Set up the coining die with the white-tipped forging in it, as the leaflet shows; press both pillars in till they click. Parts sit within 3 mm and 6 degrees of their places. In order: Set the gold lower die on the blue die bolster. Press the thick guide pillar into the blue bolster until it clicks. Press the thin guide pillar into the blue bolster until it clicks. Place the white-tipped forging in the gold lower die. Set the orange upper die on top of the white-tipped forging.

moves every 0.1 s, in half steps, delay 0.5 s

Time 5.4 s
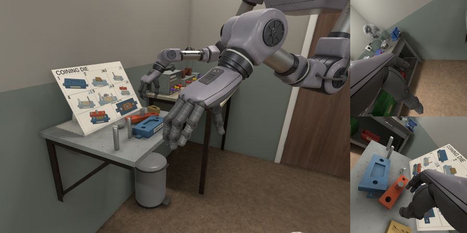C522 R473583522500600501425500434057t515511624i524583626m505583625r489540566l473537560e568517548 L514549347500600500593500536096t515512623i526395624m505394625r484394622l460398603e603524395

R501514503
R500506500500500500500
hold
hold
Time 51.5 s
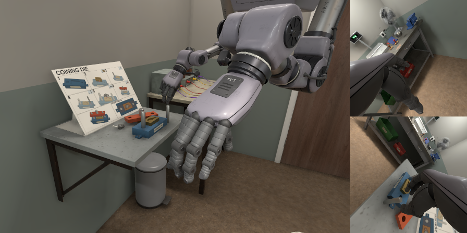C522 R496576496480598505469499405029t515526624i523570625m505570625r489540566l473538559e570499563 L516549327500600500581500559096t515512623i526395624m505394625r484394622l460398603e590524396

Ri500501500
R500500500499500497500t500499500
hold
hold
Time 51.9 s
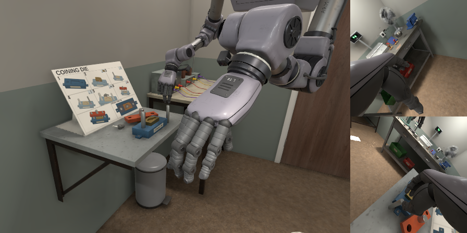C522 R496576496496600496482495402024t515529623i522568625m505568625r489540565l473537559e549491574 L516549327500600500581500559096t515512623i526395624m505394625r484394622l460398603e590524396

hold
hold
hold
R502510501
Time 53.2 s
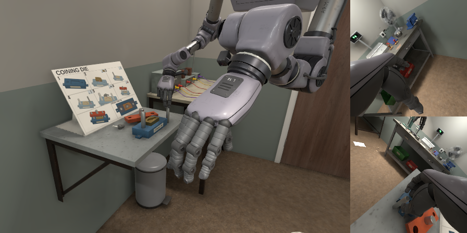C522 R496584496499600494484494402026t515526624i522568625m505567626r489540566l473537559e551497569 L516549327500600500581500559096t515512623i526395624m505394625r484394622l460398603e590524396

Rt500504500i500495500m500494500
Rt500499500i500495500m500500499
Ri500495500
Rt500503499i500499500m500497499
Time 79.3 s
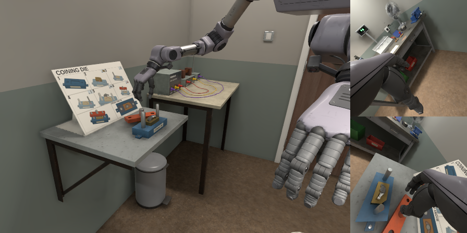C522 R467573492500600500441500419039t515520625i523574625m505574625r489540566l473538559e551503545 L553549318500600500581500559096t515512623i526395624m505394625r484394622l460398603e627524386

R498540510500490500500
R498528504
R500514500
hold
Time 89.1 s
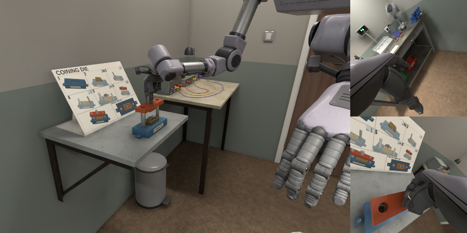C522 R476571474501600503466497594015t515533624i522562625m505563625r488543556l472540550e558524483 L554549318500600500581500559096t515512623i526395624m505394625r484394622l460398603e627524386

hold
R498498499
R498506499
R498514499
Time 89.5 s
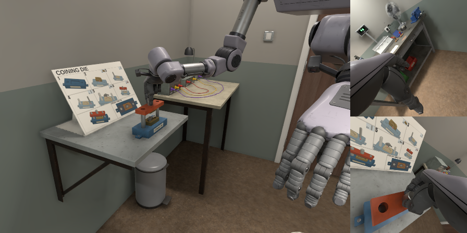C522 R476573474501600503466497594015t515533624i522562625m505563625r488543556l472540550e559524483 L553549318500600500581500559096t515512623i526395624m505394625r484394622l460398603e627524386

R497514501t510549468m500470480
R496510500
R497506501
R496502498
R496502498
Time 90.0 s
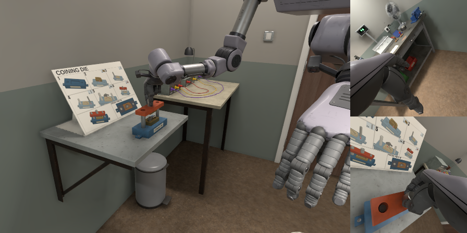C522 R476576474501600503466497594015t515533624i522562625m505563625r488543556l472540550e559524483 L553549318500600500581500559096t515512623i526395624m505394625r484394622l460398603e627524386

hold
hold
hold
R497498501t505529488i499485494m500484491
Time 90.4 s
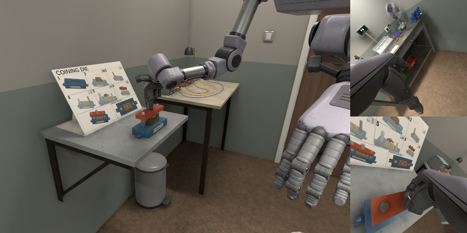C522 R476579474501600503466497594015t516532624i522562625m505563625r488543556l472540550e559524483 L554549318500600500581500559096t515512623i526395624m505394625r484394622l460398603e627524386

Rt500499500i500499500m500499500
R498496499i500501500m500501500
R498496499
R501498498498500499500t500501500i500501500
R503498499t500500499i500502500m500500499
R502490501t500496499i500505500m500503499
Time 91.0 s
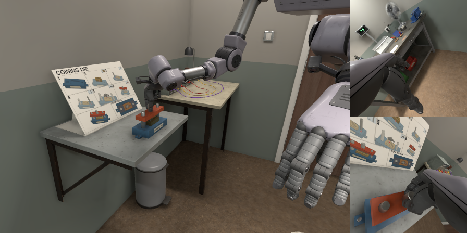C522 R476580474501600503466497594017t515531624i522562625m505564625r488543556l472540550e559524482 L553549318500600500581500559096t515512623i526395624m505394625r484394622l460398603e627524386

R500478500t500491500i501508500m500508499r500498505l500499504
R500456500t500489501i501510501m500511500r500499505l501498506
R500436500t500491501i501510500m500509500r500499505l501498506
R500422500i501505500m500503500r500499505l500499504
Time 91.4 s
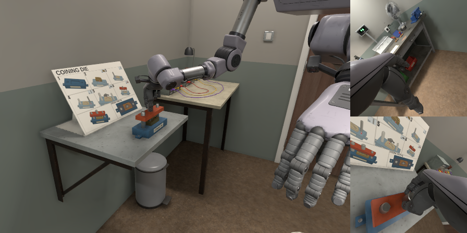C522 R476579474500600502466498594020t515530624i522564625m505566626r488543556l472540550e559524483 L553549318500600500581500559096t515512623i526395624m505394625r484394622l460398603e627524386

R500420500t500498500i500501500r500499505l500500503
R500436500l500500502
R500458500
R500474500
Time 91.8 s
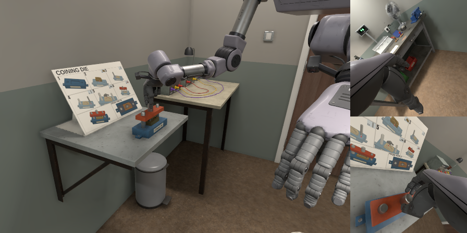C522 R476570474500600502466498594042t515519624i523575626m505577625r488541561l473538556e558524483 L553549318500600500581500559096t515512623i526395624m505394625r484394622l460398603e627524386

R500486500
hold
hold
hold
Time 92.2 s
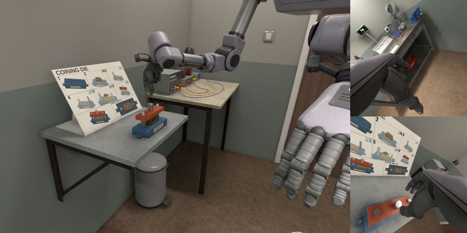C522 R476557474501600502466498594044t515517624i523576626m505577625r489540566l473538559e557524483 L553549318500600500581500559096t515512623i526395624m505394625r484394622l460398603e627524386

hold
hold
R503502499
hold
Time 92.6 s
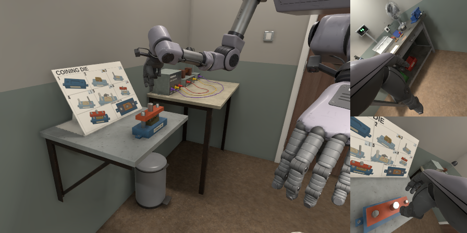C522 R476555474501600502466498594044t515517624i523576626m505577625r489540566l473538559e557524483 L553549318500600500581500559096t515512623i526395624m505394625r484394622l460398603e627524386

hold
hold
hold
hold
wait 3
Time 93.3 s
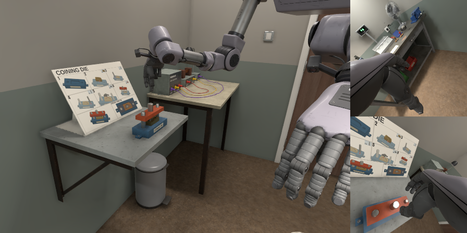C522 R476555474501600502466498594044t515517624i523576626m505577625r489540566l473538559e557524483 L553549318500600500581500559096t515512623i526395624m505394625r484394622l460398603e627524386

hold
hold
hold
hold
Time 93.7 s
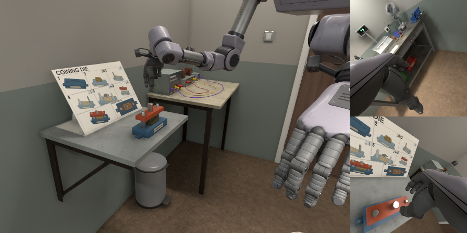C522 R476555474501600502466498594044t515517624i523576626m505577625r489540566l473538559e557524483 L553549318500600500581500559096t515512623i526395624m505394625r484394622l460398603e627524386

hold
hold
hold
hold
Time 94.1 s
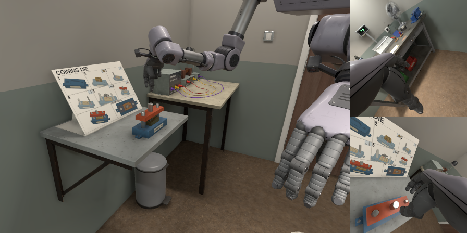C522 R476555474501600502466498594044t515517624i523576626m505577625r489540566l473538559e557524483 L553549318500600500581500559096t515512623i526395624m505394625r484394622l460398603e627524386

done
